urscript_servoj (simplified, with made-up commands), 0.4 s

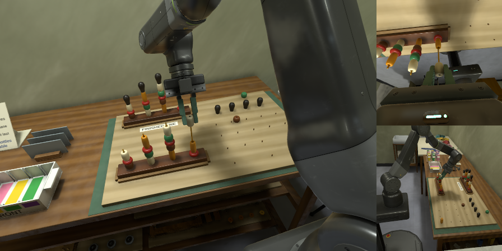R joints -20 42 76 13 90 23, 479 140 185, -50 5 -87, -9 -100 0, 21. Torso joints 472. Base. Camera 16 243 533, 77 -16 -61, -27 -96 -9
servoj([-0.3566, 0.7345, 1.3204, 0.2198, 1.5642, 0.3940])
rq_move(206)
set_torso([0.472])
set_base([0.000, 0.000, 0.0000])

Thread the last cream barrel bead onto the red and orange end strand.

servoj([-0.3553, 0.7911, 1.3436, 0.2201, 1.4871, 0.3757])
rq_move(214)
